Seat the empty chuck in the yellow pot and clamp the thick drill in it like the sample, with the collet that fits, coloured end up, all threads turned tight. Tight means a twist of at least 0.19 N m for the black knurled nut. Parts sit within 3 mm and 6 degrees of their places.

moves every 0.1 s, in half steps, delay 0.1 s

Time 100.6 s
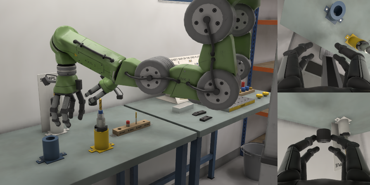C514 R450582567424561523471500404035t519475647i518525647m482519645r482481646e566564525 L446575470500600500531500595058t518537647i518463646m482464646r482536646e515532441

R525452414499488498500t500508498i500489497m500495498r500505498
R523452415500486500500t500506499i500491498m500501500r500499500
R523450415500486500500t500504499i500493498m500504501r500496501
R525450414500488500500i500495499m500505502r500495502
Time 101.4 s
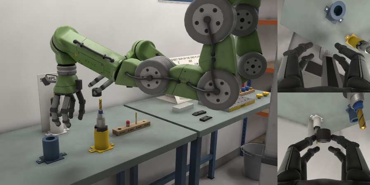C514 R461559528421561508490500401035t519475647i518526647m482521646r482479646e575562517 L446575470500600500531500595058t518537647i518463646m482464646r482536646e515532441

R525452414500486500500t500504499i500495499m500500499r500500499
R522472428499486498500t500505499i500492498m500497499r500503499
R515508451499488498500t500508498i500487497m500493498r500507498
R509524473498490501500t500509498i500485496m500491498r500509498
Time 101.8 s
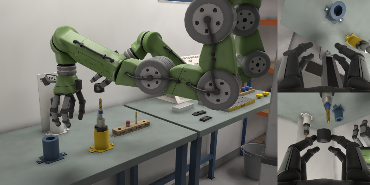C514 R464556515421562502498501400035t519475647i518525647m482519645r482481645e577561514 L446575470500600500531500595058t518537647i518463646m482464646r482536646e515532441

Ri501487496m500494498r500506498
Rt499507498i501491497m500499500r500501500
R503500501t499505498i501493498m500504501r500496501
Rt500504499i501494499m500506502r500494502
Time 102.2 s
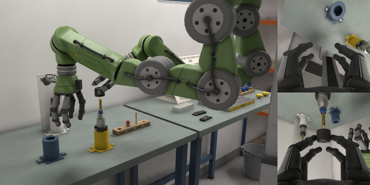C514 R464558514421561500500500400034t518475647i518525647m482514644r482486644e578562514 L446575470500600500531500595058t518537647i518463646m482464646r482536646e515532441

R503510498t500503499i501496499m500507502r500494502
R503528498r500495501
R502540499t500503499i501496499
R502544499i501494499m500501500r500499500
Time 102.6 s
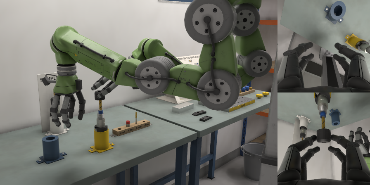C514 R464563513421561500501500400035t518475647i518526647m482521646r482480646e581564514 L446575470500600500531500595058t518537647i518463646m482464646r482536646e515532441

R503546501t500506499i501491498m500497499r500503499
R504548500t500508498i501487496m500493498r500507498
R504540500t500509498i501487496m500492498r500508498
R503528498t500508498i501489497m500496499r500504499
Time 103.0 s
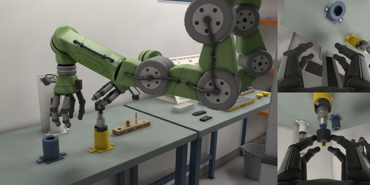C514 R464574513421561500500500400034t518475647i518525647m482516644r482484644e585566514 L446575470500600500531500595058t518537647i518463646m482464646r482536646e515532441

R502522499t500506498i501492498m500501500r500499500
R503520501t500505498i501494498m500504501r500496501
R503514501t500504499i501495499m500505502r500495502
Rt500504499i501496499m500505501r500495501
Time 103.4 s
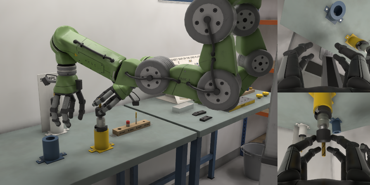C514 R465578514421561500500500400035t518475647i518525646m482517645r482483645e586567514 L446575470500600500531500595058t518537647i518463646m482464646r482536646e515532441

Rt500505499i501493499m500501500r500499500
Rt500507498i501491498m500498499r500502499
Rt500509498i500488497m500494498r500506498
Rt500504499i500494499m500498500r500502500
R501502497500496500500t500499500i500501500m500502501r500498501
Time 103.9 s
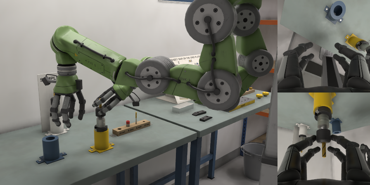C514 R465578513421561500500500400034t518475647i518525646m482516644r482484644e586567514 L446575470500600500531500595058t518537647i518463646m482464646r482536646e515532441

Rm500505501r500495501
R500502500500496500500t500498500i500502500m500505501r500495501
R500500500500496493500t500498500i500503500m500505500r500495500
R502498499501498478500t500497500i500503500m500504500r500496500
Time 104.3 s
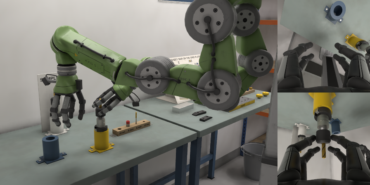C514 R464579513422562497503500400038t518473647i518526647m482520645r482480645e585567514 L446575470500600500531500595058t518537647i518463646m482464646r482536646e515532441

R502498499502498468500t500496500i500505500m500509501r500491501
R502498499502498466500m500508501r500492501
R502500499502500466500m500507501r500493501
R502500499501500467500i500501500
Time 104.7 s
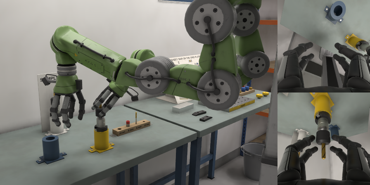C514 R465579513438578497505500400047t518469647i518531647m482528646r482472646e573561514 L446575470500600500531500595058t518537647i518463646m482464646r482536646e515532441

R502500499500500465500m500502500r500498500
R503500501501500464500r500498500
R503500501502498466500
R500500500502498466500
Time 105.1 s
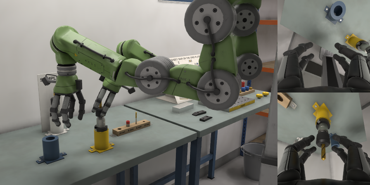C514 R465580513460592498505500400047t518468647i518531647m482531646r482469646e560552514 L446575470500600500531500595058t518537647i518463646m482464646r482536646e515532441

R500500500502500466500e436464499 Le498498501
R502500499501500467500
R500502500501500467500
R501500502502500466500
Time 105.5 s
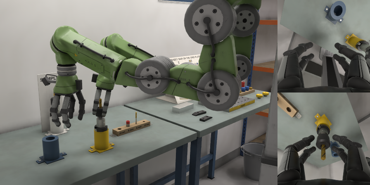C514 R466581513488599499505500400047t518468647i518531647m482531646r482468646e547543514 L446575470500600500531500595058t518537647i518463646m482464646r482536646e515532441

R503500501503498475500
R503498501501498490500
hold
hold
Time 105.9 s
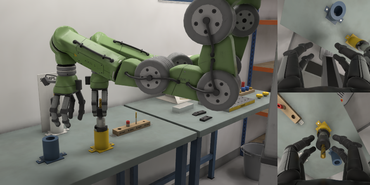C514 R466581513500600500506500400047t518468647i518531647m482531646r482468646e541537514 L446575470500600500531500595058t518537647i518463646m482464646r482536646e515532441

hold
hold
hold
R504498502
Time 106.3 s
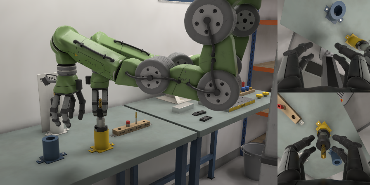C514 R466581513500600500506500400047t518468647i518531647m482531646r482468646e541537514 L446575470500600500531500595058t518537647i518463646m482464646r482536646e515532441

R504498502
hold
hold
R503500501500502500500t500506500i500494500m500495500r500505500
R503500501500504500500t500511500i500489500m500489500r500511500
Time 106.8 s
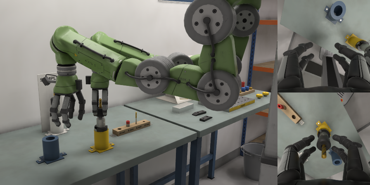C514 R466581514500600500506500400046t518469647i518531647m482531646r482469646e541537514 L446575470500600500531500595058t518537647i518463646m482464646r482536646e515532441

R503500501500506500500t500512500i500488500m500488500r500511500
Rt500512500i500488500m500488500r500511500
R504498500500504500500t500505500i500495500m500495500r500506500
R504498500500506500500t500505500i500495500m500495500r500504500
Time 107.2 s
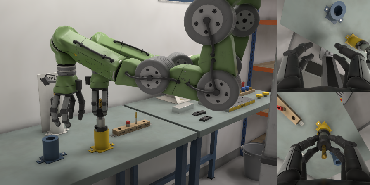C514 R466581514500600500502500400020t518482647i518518647m482519647r482481646e542537514 L446575470500600500531500595058t518537647i518463646m482464646r482536646e515532441

R503500501t500501499i500499499m500499499r500499500
R503500501500510500500t500510496i500487495m500487495r500512496
R503500501500546500500t500517492i500476489m500476489r500523490
R503500501500582500500i500477490
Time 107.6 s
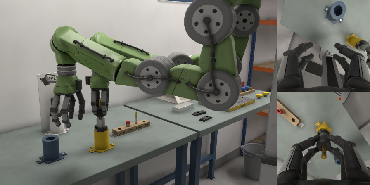C514 R466582513500600500485500401015t519485646i518516646m482516646r482484646e542536514 L446575470500600500531500595058t518537647i518463646m482464646r482536646e515532441

R503498501500596500500t500516493i500477490m500476489r500522490
R503498501500600500500t499518492i500475488m500474488r500525488
R503498501500602500500t499520491i500472486m500472486r500528486e501486502
R504498500501600502500t499521490i500471485m500470485r500529485
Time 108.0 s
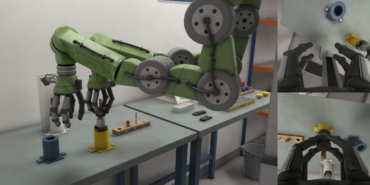C514 R466582513501600500421501439013t519486646i518515646m482515646r482484645e542532514 L446575470500600500531500595058t518537647i518463646m482464646r482536646e515532441

R504498500501600502500
R503498501498600501500
R503498501498600501500e499484503
R503498501500600500500e498496501
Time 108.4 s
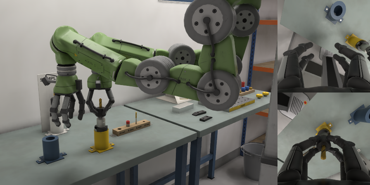C514 R466582513500600500401500511013t519486646i518515645m482515646r482484645e543528514 L446575470500600500531500595058t518537647i518463646m482464646r482536646e515532441

R503498501500600500500e498498501
R503498501500600500500e498500501
R503498501500600500500e498502501
R503496501501600502500e498500501
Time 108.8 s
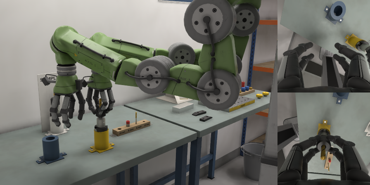C514 R466582513501600500436501577013t519486646i518515645m482515646r482484645e543528514 L446575470500600500531500595058t518537647i518463646m482464646r482536646e515532441

R504496500501600502500e500500500
R504498500500600500500e498498501
R503498501500600500500e497498502
R504496500500594500500e498498501
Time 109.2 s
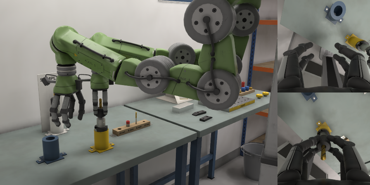C514 R466582514501600500507500600013t519486646i518515645m482515646r482484645e543528514 L446575470500600500531500595058t518537647i518463646m482464646r482536646e515532441

R504496500500558500500
R503498501500520500500
hold
hold
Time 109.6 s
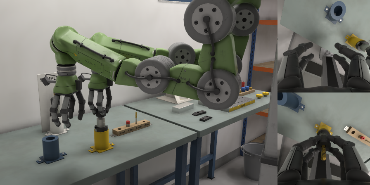C514 R466582514501600500532500595013t519486646i518515645m482515646r482484645e543528514 L446575470500600500531500595058t518537647i518463646m482464646r482536646e515532441

hold
R504496500
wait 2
R504494500500498500500t499510496i500485494m500484494r500515494
R504494500500496500500t500499500i500499500m500499500r500501500
R504494500501496502500i500501500m500501500r500499500
